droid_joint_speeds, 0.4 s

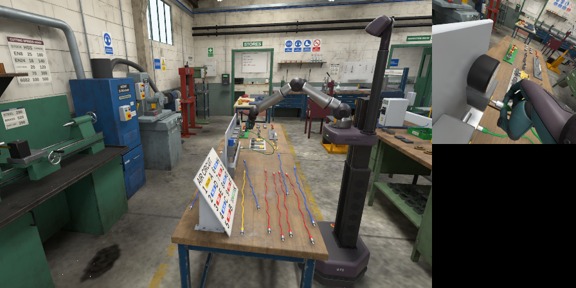R joints 10 60 1 64 128 -48 -59, 714 -209 201, 28 -1 -96, -3 -100 0, 1, tips 17 35 106, 19 57 108, 7 45 62, -10 43 56, -22 41 51. Torso joints 881. Base. Camera 645 1698 709, 16 -94 -31, -99 -16 -2

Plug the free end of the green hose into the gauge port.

[0.00, 0.02, 0.01, -0.04, 0.01, -0.02, -0.02, 1.00, 0.000, 0.000, 0.000, 0.000, 0.000, 0.000, 0.000, 0.000, 0.000, 0.000, 0.000, 0.000, 0.000, 0.000, 0.000, 0.000, -0.001, 0.000, -0.002]
